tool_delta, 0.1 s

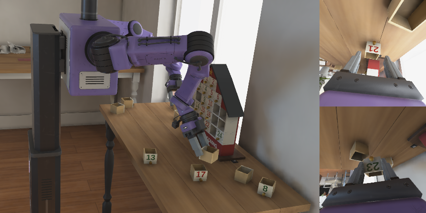R 223 634 1351, 46 82 -34, 59 0 81, 49. L 159 651 1945, 18 82 -54, 95 -1 31, 66. Base. Camera 1505, 3 33 94, 100 -9 0

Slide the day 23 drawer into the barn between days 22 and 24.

R522530482484500478490 L500501500500500500500 B500500500
